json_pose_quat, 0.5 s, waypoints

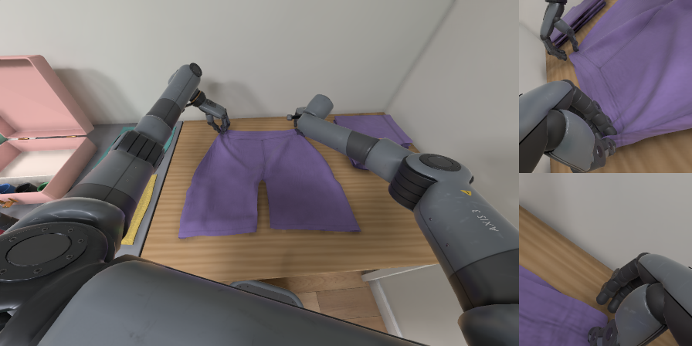R 788 3 27, 14 4 -99, 96 23 15, 28, tips 17 24 123, 26 69 125, 6 69 124, -15 69 121. L 680 336 33, 1 0 -100, -24 97 0, 0, tips 17 -43 121, 24 -58 125, 6 -58 124, -13 -52 121. Base. Head 14 52. Camera 123 18 518, 60 15 -79, 24 -97 0
{"right": {"position": [0.788, 0.003, 0.027], "rotation": [0.043, 0.617, 0.784, 0.060], "gripper": 0.028, "thumb": [0.017, 0.024, 0.123], "index": [0.026, 0.069, 0.125], "middle": [0.006, 0.069, 0.124], "ring": [-0.015, 0.069, 0.121]}, "left": {"position": [0.680, 0.336, 0.033], "rotation": [0.006, -0.121, 0.993, 0.000], "gripper": 0.000, "thumb": [0.017, -0.043, 0.121], "index": [0.024, -0.058, 0.125], "middle": [0.006, -0.058, 0.124], "ring": [-0.013, -0.052, 0.121]}, "base": [0.000, 0.000, 0.000], "head": [0.244, 0.909]}

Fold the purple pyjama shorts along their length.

{"right": {"position": [0.782, 0.004, 0.079], "rotation": [0.042, 0.574, 0.816, 0.065], "thumb": [0.016, 0.025, 0.123], "index": [0.025, 0.068, 0.124], "ring": [-0.014, 0.069, 0.121]}, "left": {"thumb": [0.022, -0.072, 0.105], "index": [0.023, -0.034, 0.114], "middle": [0.006, -0.047, 0.119]}, "head": [0.245, 0.909]}
